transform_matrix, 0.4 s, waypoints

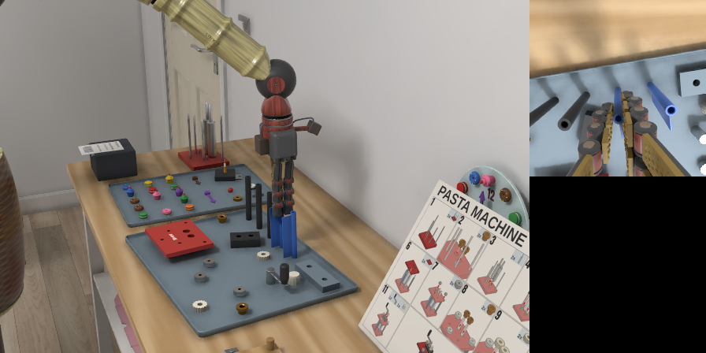R 645 -412 106, 4 0 -100, -26 -97 -1, 9. Base. Camera -209 -1566 745, 54 76 -37, 81 -58 -1
matrix: 0.965 -0.260 0.035 0.645 -0.260 -0.966 -0.003 -0.412 0.035 -0.006 -0.999 0.106; gripper: 0.009
base: 0.000 0.000 0.000

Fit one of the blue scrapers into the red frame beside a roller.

matrix: 0.980 -0.196 0.037 0.648 -0.196 -0.981 0.000 -0.394 0.036 -0.007 -0.999 0.226; gripper: 0.007
